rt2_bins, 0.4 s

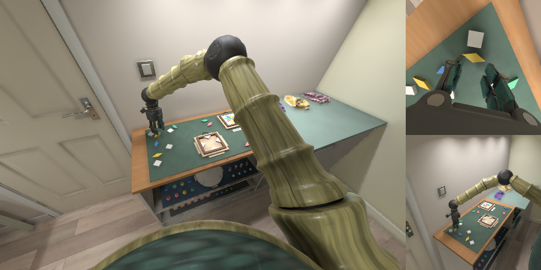R 831 179 77, -2 4 -100, 79 -61 -4, 46. Base. Camera 133 -12 642, 73 -10 -68, -14 -99 0

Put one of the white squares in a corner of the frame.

0 144 166 121 120 126 152 151 128 128 128
